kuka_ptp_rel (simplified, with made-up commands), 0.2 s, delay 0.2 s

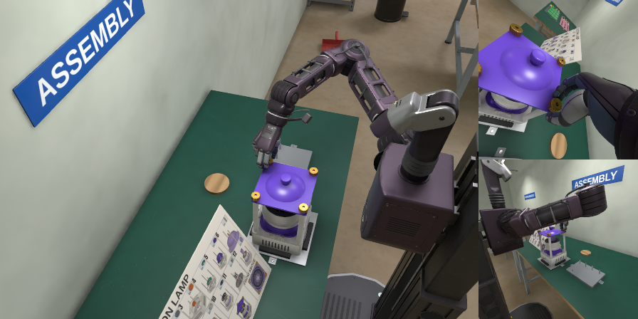R joints 116 56 -106 121 114 -52 -15, 409 -92 253, 0 -1 -100, 27 96 -1, 31, tips 13 17 104, 20 61 105, 6 61 105, -8 33 55, -18 32 49. Torso joints 647. Base. Camera 213 659 1124, 24 -62 -74, -95 -32 -3

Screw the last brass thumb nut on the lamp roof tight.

PTP_REL {A1 -2.06, A2 -2.21, A3 2.29, A4 -3.58, A5 3.05, A6 -5.85, A7 -9.70}
GRIP(17.7)
SET_thumb({thumb_x 0.1, thumb_y 2.3, thumb_z 0.0})
SET_index({index_x 0.0, index_y -2.8, index_z 0.0})
SET_middle({middle_x 0.0, middle_y -3.6, middle_z 0.0})
SET_little({little_x -0.3, little_y -0.1, little_z 1.0})
